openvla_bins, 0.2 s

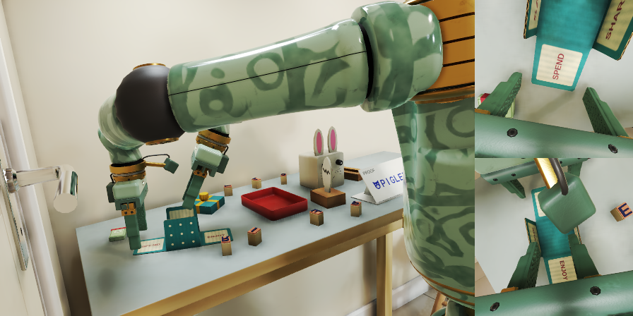R -101 86 698, -38 92 13, -14 -20 97, 38. L -205 157 699, 9 98 20, 14 19 -97, 82. Base. Camera 313, -9 -97 -21

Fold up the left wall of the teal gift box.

127 129 129 128 128 128 139 128 131 128 128 128 130 190 128 128 128
